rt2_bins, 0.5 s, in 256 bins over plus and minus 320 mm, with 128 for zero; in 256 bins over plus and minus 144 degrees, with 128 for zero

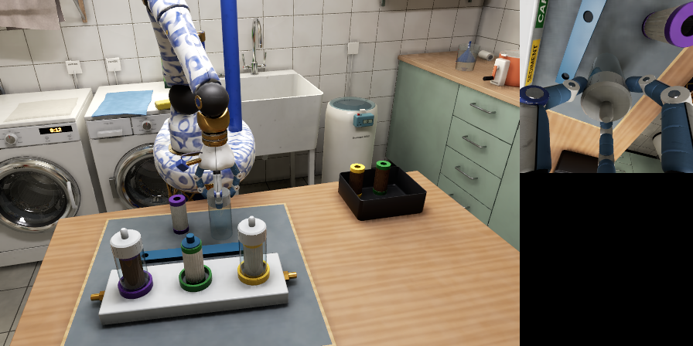R 424 72 990, 0 -1 -100, -100 3 0, 51, tips 0 -34 146, 29 17 146, -29 16 145. Base. Camera 1278 70 1507, -88 11 -47, 13 99 -2

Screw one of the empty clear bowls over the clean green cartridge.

0 143 123 161 128 128 130 189 128 128 128 128 128 128 128 128 128 128 128 128
